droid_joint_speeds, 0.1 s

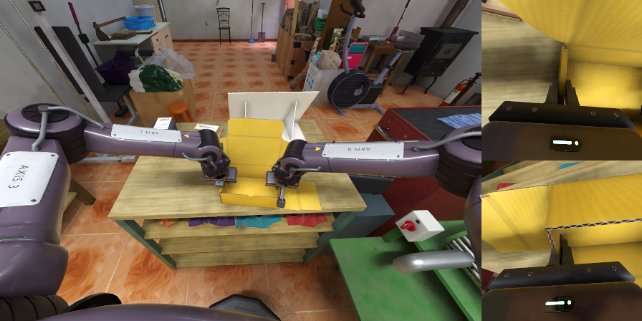R joints 98 21 -121 93 -53 -19 -21, 568 -75 32, 44 1 -90, -3 100 0, 2. L joints 97 35 -116 102 -57 -21 -22, 547 141 45, 42 0 -91, 6 -100 2, 12. Torso joints 734. Base. Head 9 46. Camera 129 13 607, 69 10 -72, 15 -99 0

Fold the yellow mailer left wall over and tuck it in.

[0.00, 0.00, 0.00, 0.00, 0.00, 0.00, 0.00, 1.00, 0.00, 0.00, 0.00, 0.00, 0.00, 0.00, 0.00, 1.00, 0.000, 0.000, 0.000, 0.00, 0.00, 0.00]
